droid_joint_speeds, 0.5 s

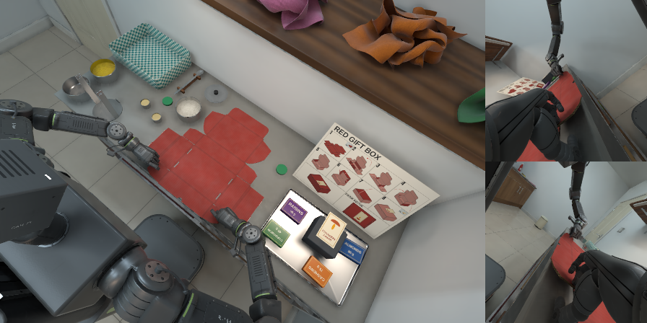R joints 29 74 -68 112 130 -38 -94, 333 -193 12, 2 34 -94, 5 94 34, 28, tips 13 11 90, 13 67 91, 5 37 63, -8 34 56, -18 33 50. L joints 27 72 -67 116 122 -33 -85, 329 164 12, 4 -34 -94, -8 94 -34, 28, tips 13 -11 90, 13 -67 91, 5 -37 63, -9 -34 56, -17 -33 50. Torso joints 685. Base. Camera 206 -308 967, 37 19 -91, 61 -79 8

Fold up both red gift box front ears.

[0.32, -0.06, -0.17, 0.36, -0.68, 0.13, 0.90, 0.65, 0.000, 0.000, 0.000, 0.000, 0.000, 0.000, 0.000, 0.000, 0.000, 0.000, 0.000, 0.000, 0.000, 0.000, 0.000, 0.45, -0.09, -0.30, 0.33, -0.82, 0.07, 1.08, 0.65, 0.000, 0.000, 0.000, 0.000, 0.000, 0.000, 0.000, 0.000, 0.000, 0.000, 0.000, 0.000, 0.000, 0.000, 0.000, 0.002, 0.000, 0.000, 0.000]
